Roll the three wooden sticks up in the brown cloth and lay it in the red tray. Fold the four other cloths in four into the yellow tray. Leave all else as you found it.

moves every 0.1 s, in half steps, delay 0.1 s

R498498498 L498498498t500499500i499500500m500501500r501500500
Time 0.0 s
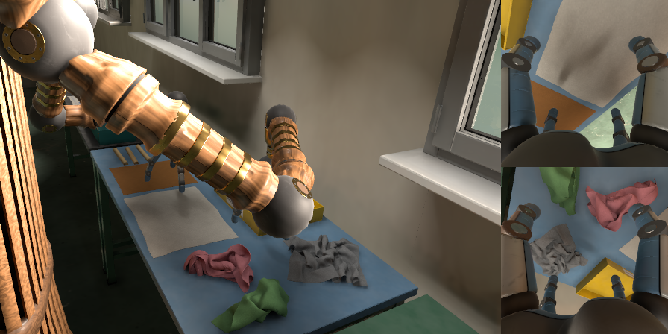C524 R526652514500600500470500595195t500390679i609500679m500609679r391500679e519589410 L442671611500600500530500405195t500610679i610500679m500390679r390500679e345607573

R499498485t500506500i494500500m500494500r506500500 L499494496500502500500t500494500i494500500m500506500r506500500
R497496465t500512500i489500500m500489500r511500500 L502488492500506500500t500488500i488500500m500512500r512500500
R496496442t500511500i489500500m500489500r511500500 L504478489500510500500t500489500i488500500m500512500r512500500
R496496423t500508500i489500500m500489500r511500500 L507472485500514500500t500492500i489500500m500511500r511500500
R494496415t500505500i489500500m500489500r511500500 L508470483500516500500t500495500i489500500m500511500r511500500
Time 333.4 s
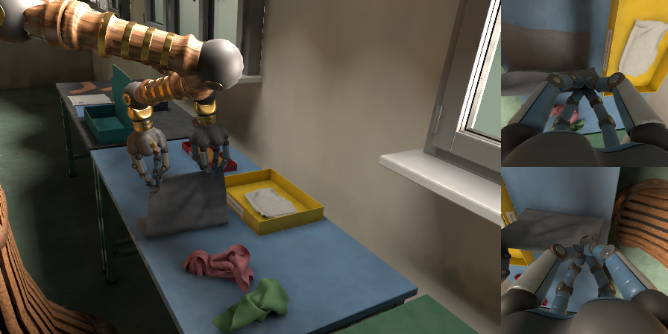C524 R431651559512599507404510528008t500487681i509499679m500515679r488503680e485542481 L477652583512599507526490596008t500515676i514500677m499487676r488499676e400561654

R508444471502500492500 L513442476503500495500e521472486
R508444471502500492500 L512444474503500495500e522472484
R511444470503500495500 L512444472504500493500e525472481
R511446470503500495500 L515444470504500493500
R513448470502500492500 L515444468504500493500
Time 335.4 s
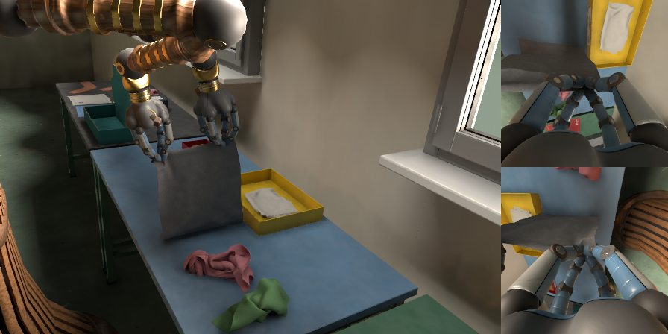C524 R438623546521597511406517528008t500487681i509499679m500515679r488503680e485517465 L486617567523596513524481595007t500515676i514501677m499487676r488499675e412542645

R496466501e500466500 L496464501e501466496
R496480501e500480498 L498480502e501480496
Re500492498 L500494502
hold
R498496502 L499494504
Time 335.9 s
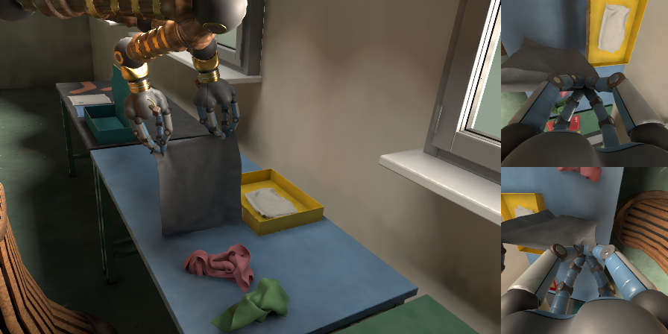C524 R438617546521597511405517528008t500487681i509499679m500515679r488503680e485510465 L486611567523596513525481595007t500515676i514501677m499487676r488499675e412534645

R496492501 L497490503
R494492501e500494498 L496488501e500492498
R494492501e500492498 L496488501e500490498
R496492501 L498490502e500492498
R496490501 L498490502e500494498
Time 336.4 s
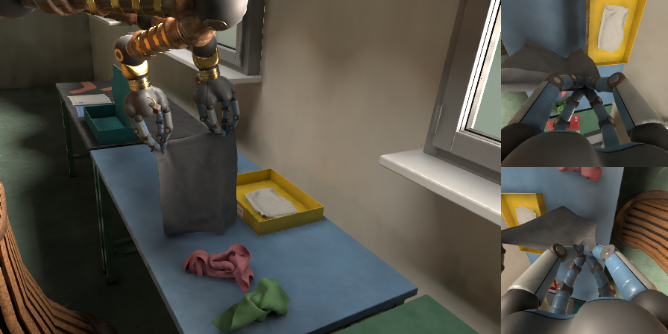C524 R438615546521597511405517528008t500487681i509499679m500515679r489503680e485508465 L486609567523596513525481595007t500515676i514501677m499487676r488499675e412533645

R496490501 L498488502e500494498
R496490501 L498490502e500492500
R496490501 L498490502e500492500
R496490501 L498488502e500494498
R496492499 L498490502e500494498
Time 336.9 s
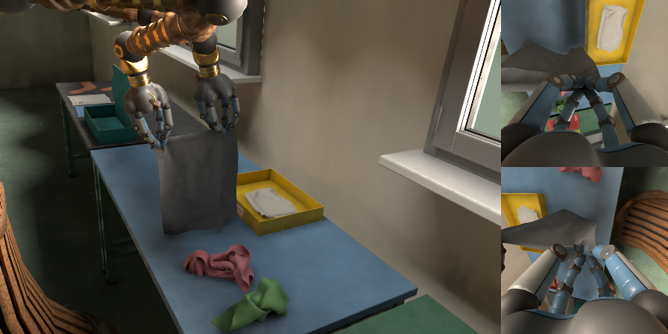C524 R438613546521597511405517528008t500487681i509499679m500515679r489503680e485506465 L486607567523596513525481595007t500515676i514501677m499487676r488499675e412530645

R496494499 L498492502e500494500
R496496501 L498494502
R496496501 L497494503
hold
hold
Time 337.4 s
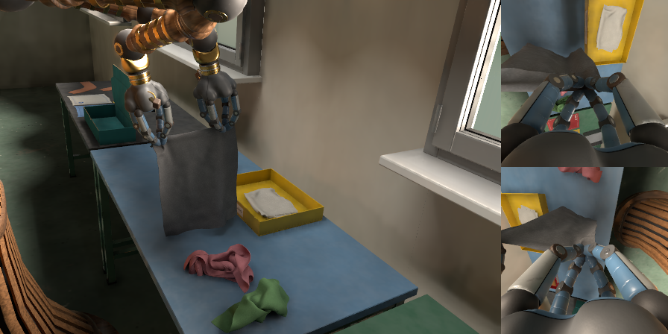C524 R438611546521597511405517528008t500487681i509499679m500515679r489503680e485505465 L486605567523596513525481595007t500515676i514501677m499487676r488499675e412529645

hold
hold
hold
hold
hold
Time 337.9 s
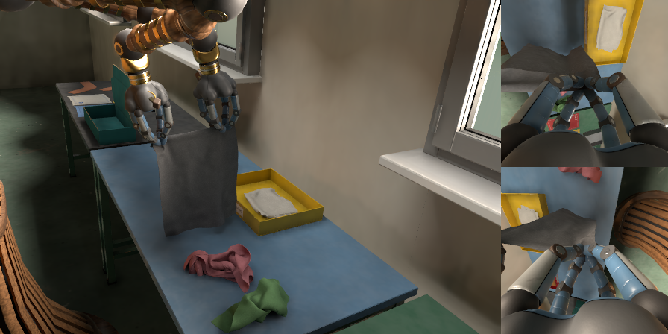C524 R438611546521597511406517528008t500487681i509499679m500515679r489503680e485504465 L486605567523596513525481595007t500515676i514501677m499487676r488499675e412529645

hold
hold
hold
hold
hold
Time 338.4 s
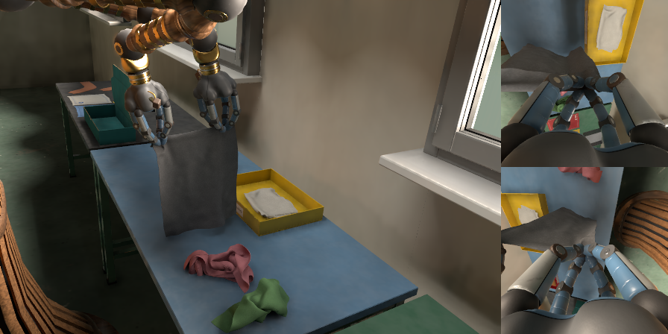C524 R438611546521597511406517528008t500487681i509499679m500515679r489503680e485504465 L486605568523596513525481595007t500515676i514501677m499487676r488499675e412529645

hold
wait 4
R490490510 L489500512
R486480519 L480502524500502500500
R480478528 L474506535
R474484533 L468512542500502502500
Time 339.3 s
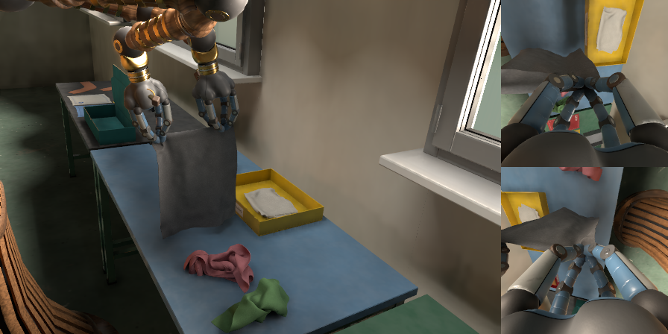C524 R437609548521597511405517528008t500487681i509499679m500515679r489503680e485504467 L484606570524596513525481595007t500515676i514501677m499487676r488499675e410529648

R474496533500500498500 L468518544
R476510534 L473522541500500502500e472510533
R476522534 L475528540497500503500e473510531
R476530534 L478530538
R478532534500500502500 L477530540499500504500
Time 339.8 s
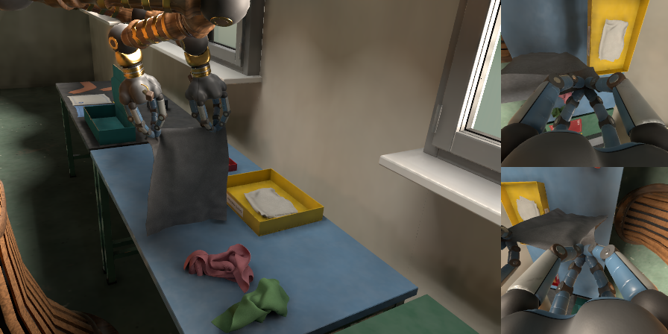C524 R431610557522597511406518528008t500487681i509499679m500515679r489503680e486509481 L477612581522597512526483595007t500515676i514501677m499487676r488499676e402532658

R478528536499500504500 L477528540499500504500
R478528538499498504500 L475530540497500503500
R476530538497498503500 L476530538497500503500
R476532536497500503500 L478530538499500504500
R478532536 L479532539499500504500
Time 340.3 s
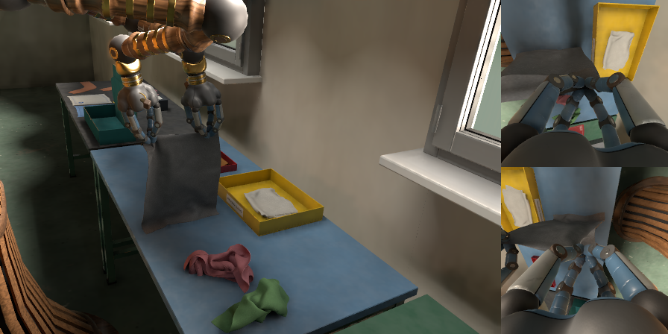C524 R426619568518598510405515527008t500487681i509499679m500515679r489503680e485519495 L471621592519598510527485595007t500515676i514501677m499487676r488499675e394537666

R480532535499500504500e490526539 L480534537497500503500e473510521
R478534534e490524539 L480534535
R478534534500500502500 L480532537500500502500
R478534534499500504500 L478532534499500504500
R480534535 L478534534499500504500
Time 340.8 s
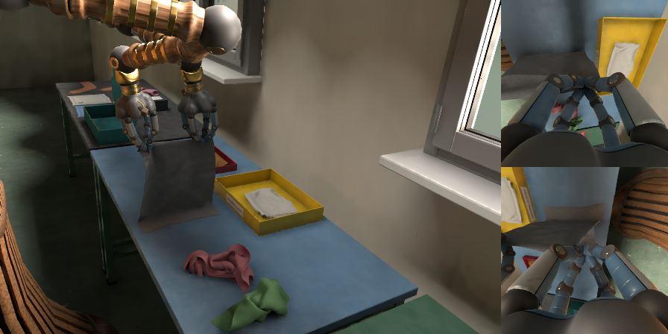C524 R420629578516598508405513527008t500487681i509499679m500515679r489503680e482527507 L466630603516598508528488595007t500515676i514501677m499487676r488499675e385541672

R478534534499500504500 L481536533497500503500
R481534533 L480536535
R481536533500500502500 L480536535500500502500
R479536532499500504500 L481534533499500504500
R479536532 L481534533
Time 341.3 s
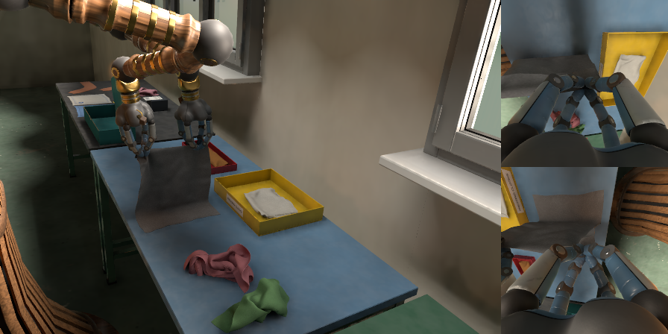C524 R415640588513599506404511527008t500487681i509499679m500515679r489503680e477536517 L460641613513599506528490595007t500515676i514501677m499487676r488499675e377545676

R481536533502500502500 L481534533500500502500
R481534533499500504500e482522529 L481534533499500504500e480508508
R481534533e482520529 L481536533499500504500e484508507
R481536533501500504500e480524524 L483536533499498504500e483510504
R481536531503500505500 L481534531
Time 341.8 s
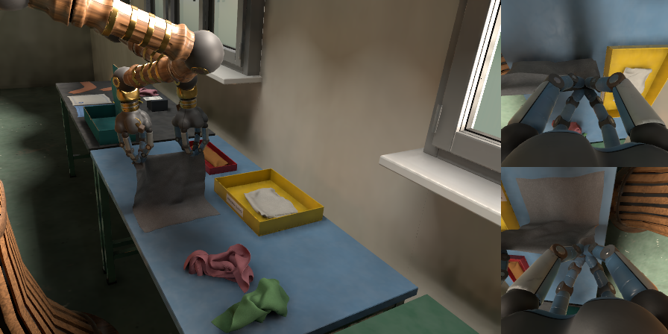C524 R409650598509599504404508527008t500487681i509499679m500515679r489503680e471544526 L455651623509599505528492596007t500515676i514501677m499487676r488499675e370548679

R481534531503500505500 L481534531501500504500
R482536529501500504500 L481536531
R481536531501498504500 L483536531501500504500
R481536531503498505500 L481536531501500504500
R482536529503500505500 L483534531501500504500
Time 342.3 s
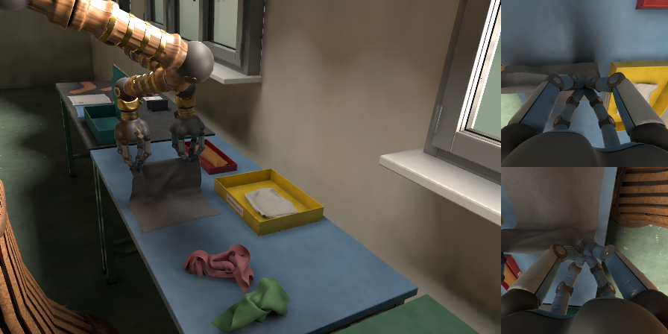C524 R404661608505600505404504526008t500487680i509499679m500515679r489503680e464551532 L450662632505600505528494596007t500515676i514501677m499487676r488499675e365552680

R482536529 L483534531501500504500
R481536531501500504500e474520525 L481536531501500504500
R481536531503500505500 L481536531
R481536531503500505500 L481534531502500502500
R481536531 L481534533501500504500e499508496
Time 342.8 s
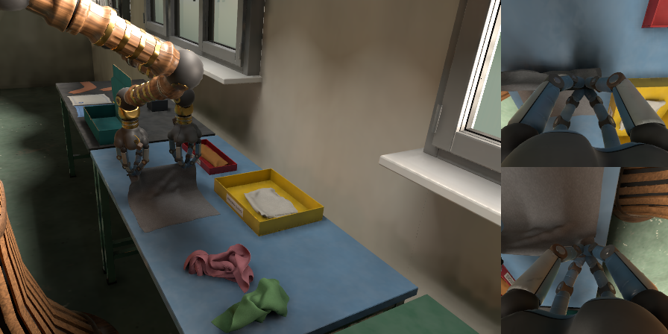C524 R399672617501600505404499526008t500487680i509499679m500515679r489503680e457558539 L445673642501600505528495596007t500515676i514501677m499487676r488499675e361555680

R483534531501500504500 L483534531501500504500
R481534531503500505500 L483532533503500505500
R481532531505500503500 L481532533
R482528529505500503500 L482530529503500503500
R482524525 L485524523
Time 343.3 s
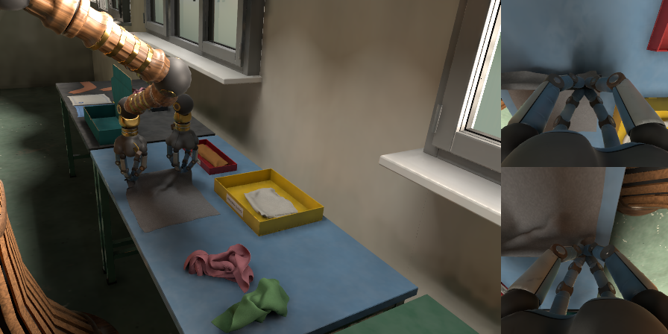C524 R394682627497600506404495527008t500487680i509499679m500515679r489503680e448565545 L440683652497600507529495596007t500515676i514501677m499487676r488499675e359558680

R488518518504500501500 L488516518504500501500
R492512510506500501500 L491510512504500501500
R495504503
L498500498
hold
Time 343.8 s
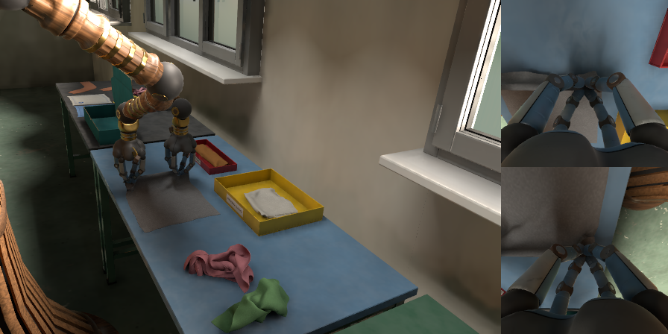C524 R391687632495599509404493526008t500487681i509499679m500515679r489503680e443568547 L437688657495600509529493595007t500515676i514501677m499487676r488499675e358560679

R498498498
hold
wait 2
R501498494
Re501494506
hold
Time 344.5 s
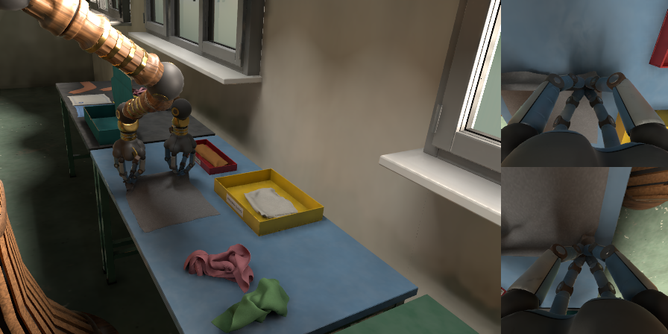C524 R391687632495599510404493526008t500487680i509499679m500515679r489503680e443568547 L437688657495599509529493595007t500515676i514501677m499487676r488499675e358560679

hold
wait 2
R498498498
R496498501 L498498502
R492498510 L492498510
R485498521 L485498521
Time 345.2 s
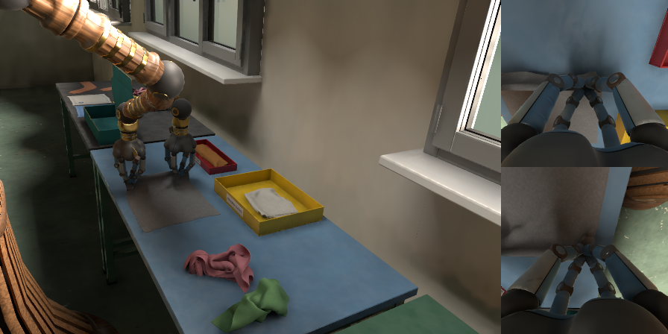C524 R391687632495599510404493526008t500487680i509499679m500515679r489503680e443567547 L437688657495599509529493595007t500515676i514501677m499487676r488499675e358560679

R479498530 L481498531
R479498532 L480498535e487490512
R478498534 L480498537
R481500533 L480496535
R479500530 L481498531
